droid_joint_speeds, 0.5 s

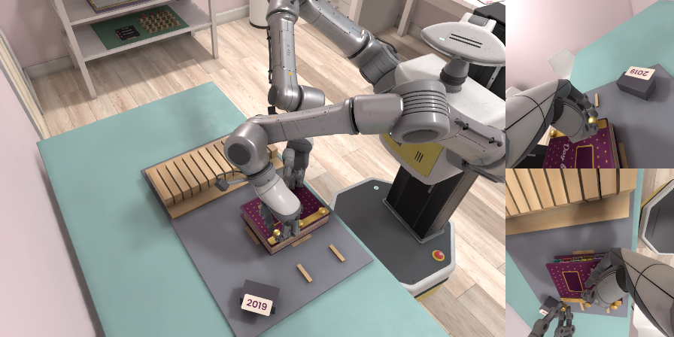R joints 126 54 -115 114 -83 23 35, 578 28 85, 62 76 -18, -12 -14 -98, 0, tips 17 39 134, 17 63 135, 6 47 80, -11 43 71. L joints 129 24 -129 72 137 -100 159, 660 131 82, 0 0 -100, 43 -91 0, 8, tips 16 -36 134, 26 -60 136, 7 -60 135, -11 -46 60. Torso joints 420. Base. Camera 935 540 853, -30 -59 -75, -89 45 1

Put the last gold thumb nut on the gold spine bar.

[0.00, 0.00, 0.00, 0.00, 0.00, 0.00, 0.00, 0.99, 0.000, 0.000, 0.000, 0.000, 0.000, 0.000, 0.000, -0.001, 0.002, 0.000, 0.000, 0.000, -0.02, -0.01, 0.00, 0.03, 0.00, 0.03, 0.03, 1.00, 0.000, 0.000, 0.000, -0.001, -0.001, 0.002, 0.000, 0.000, 0.000, 0.000, 0.000, 0.000, 0.000, 0.000, 0.000, 0.000]
